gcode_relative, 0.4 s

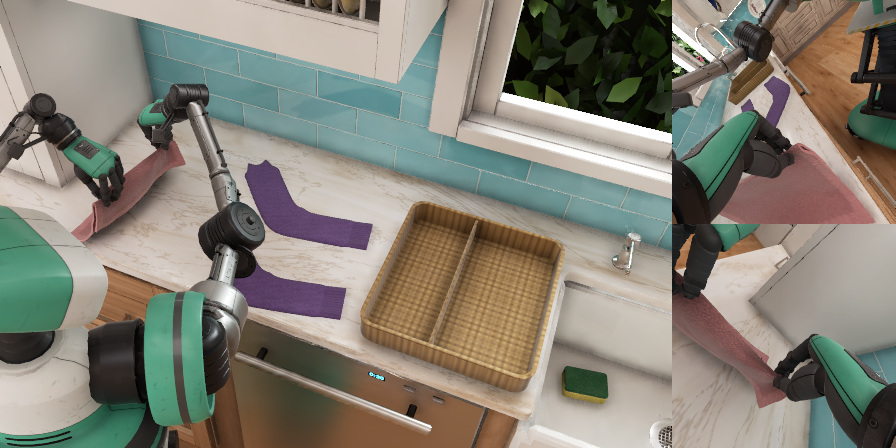R 718 -115 1041, 22 -4 -97, 51 86 8, 0, tips 17 38 125, 22 53 126, 8 52 126, -12 47 122, -27 49 109. L 545 -8 1039, -4 -8 -100, 52 85 -9, 0, tips 15 -37 125, 22 -51 126, 4 -50 125, -13 -48 122, -28 -49 110. Base. Camera -526 -341 2030, 69 -10 -72, -13 -99 2

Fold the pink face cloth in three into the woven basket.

T1 G91 G1 X-42.9 Y-5.5 Z61.2 A3.8 B-1.4 C4.6 S0.0
T2 G91 G1 X-49.2 Y-22.3 Z62.7 A-3.5 B1.7 C5.1 S0.0
